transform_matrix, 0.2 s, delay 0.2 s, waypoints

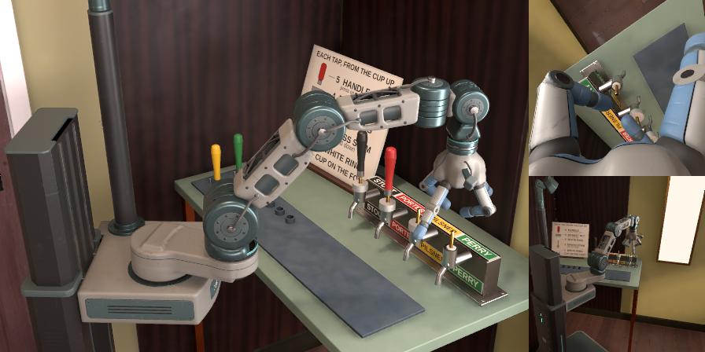R 682 11 199, 0 0 -100, -73 69 0, 25, tips 0 -22 127, 124 0 138, 0 22 127, -124 0 138. Base. Camera 382 -1356 1011, -6 88 -46, 100 6 -2
matrix: -0.688 -0.725 0.004 0.682 -0.725 0.688 0.001 0.011 -0.004 -0.002 -1.000 0.199; gripper: 0.025; thumb: 0.000 -0.022 0.127; index: 0.124 0.000 0.138; middle: 0.000 0.022 0.127; ring: -0.124 0.000 0.138
base: 0.000 0.000 0.000

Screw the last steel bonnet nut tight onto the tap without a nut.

matrix: -0.681 -0.732 -0.004 0.681 -0.732 0.681 -0.001 0.011 0.003 0.002 -1.000 0.199; gripper: 0.081; thumb: 0.000 -0.061 0.158; index: 0.105 0.000 0.152; middle: 0.000 0.064 0.160; ring: -0.105 0.000 0.153
